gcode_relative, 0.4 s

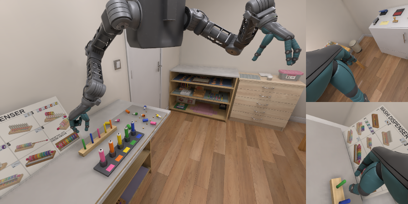R 78 -526 151, 0 1 -100, -18 -98 -1, 13, tips 16 27 125, 15 66 126, 7 43 74, -10 40 66. L 543 168 478, 0 0 -100, -100 0 0, 96, tips 15 12 123, 21 -106 124, 4 -106 125, -13 -107 122. Base. Camera 749 -541 570, -75 50 -43, 56 83 -1

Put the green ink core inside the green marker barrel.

T1 G91 G1 X-1.0 Y-2.8 Z-4.8 A0.0 B-0.2 C-0.2 S12.4
